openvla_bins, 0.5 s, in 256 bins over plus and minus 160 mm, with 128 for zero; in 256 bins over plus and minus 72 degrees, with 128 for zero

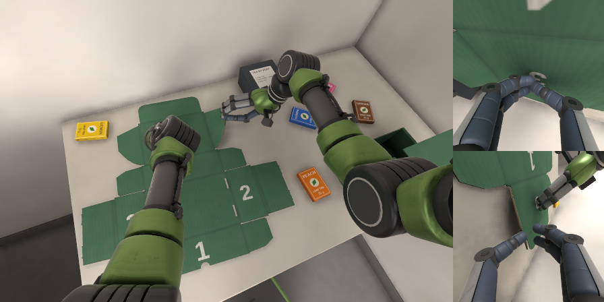R 4 -104 708, -88 27 39, -47 -38 -80, 9, tips 0 -11 143, 12 15 146, -12 15 146. L -142 -53 718, 12 -19 98, -97 18 15, 0, tips 0 10 142, 12 0 139, -12 -4 146. Base. Camera 636, 6 -47 -88

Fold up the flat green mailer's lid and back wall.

125 127 123 127 127 129 33 128 123 130 128 128 128 128 128 128 128 128 128 128 128 128 0 128 118 122 128 136 124 128 137 123 128 128 128
